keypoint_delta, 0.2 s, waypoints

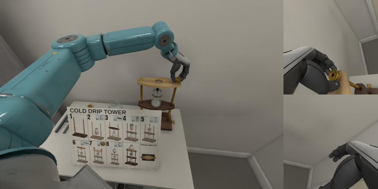R 707 257 107, 0 100 0, 55 0 84, 86, tips 15 -4 124, 24 97 126, 6 97 125. L 165 311 455, -1 100 0, -89 -1 -45, 20, tips 15 -30 123, 25 -67 126, 6 -65 125. Base. Head 33 42. Camera 654, 0 67 74, 100 0 0

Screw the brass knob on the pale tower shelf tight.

R500500499497499497502499504t500499500i500501500m500500500 L500500498511501519490500484t500495499i499506499m500503499 B500500500 E499500
